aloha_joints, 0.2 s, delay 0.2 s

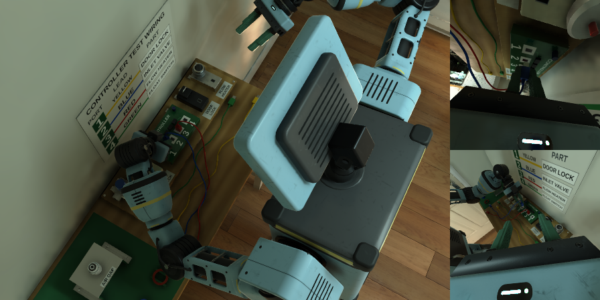R joints 2 97 24 122 -47 48 -33, 403 -278 363, 42 73 -53, 86 -51 -1, 55. L joints 58 10 -36 80 -115 90 133, 520 11 94, 0 -61 -80, 100 1 -1, 17. Torso joints 505. Base. Camera 73 425 1421, 19 -34 -92, -87 -50 1
[1.008, 0.180, -0.628, 1.395, -2.011, 1.563, 2.321, 0.15, 0.038, 1.701, 0.418, 2.128, -0.817, 0.830, -0.584, 0.50, 0.505, 0.000, 0.000, 0.000]

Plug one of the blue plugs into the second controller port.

[1.025, 0.131, -0.656, 1.354, -2.040, 1.532, 2.326, 0.00, 0.037, 1.701, 0.418, 2.127, -0.816, 0.830, -0.586, 0.50, 0.505, 0.000, 0.000, 0.000]
